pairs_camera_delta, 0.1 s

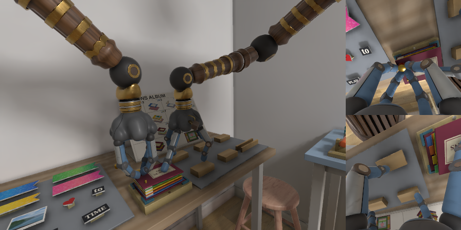R 57 149 615, 10 97 22, -84 -4 54, 105, tips 0 -63 179, 153 0 150, 0 62 179, -146 0 158. L -100 165 476, 8 98 19, 51 -21 83, 15, tips 0 19 177, 20 -14 178, -6 -15 176, -12 4 174. Base. Camera 1125, -8 -98 -19

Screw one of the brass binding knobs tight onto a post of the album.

R: position x=+0 y=+1 z=+0 rotation rx=+0.7 ry=-0.2 rz=-0.6 grip=+1 thumb thumb_x=+0 thumb_y=+0 thumb_z=+0 index index_x=+2 index_y=-1 index_z=-3 middle middle_x=+0 middle_y=+0 middle_z=+0 ring ring_x=+0 ring_y=+0 ring_z=+1 | L: position x=-2 y=-2 z=+1 rotation rx=-0.2 ry=-1.9 rz=-0.5 grip=+3 thumb thumb_x=+0 thumb_y=+2 thumb_z=+0 index index_x=+1 index_y=+1 index_z=+0 middle middle_x=+0 middle_y=-2 middle_z=+0 ring ring_x=-1 ring_y=+0 ring_z=+0 | base forward=+0 left=+0 turn_left=+0.0
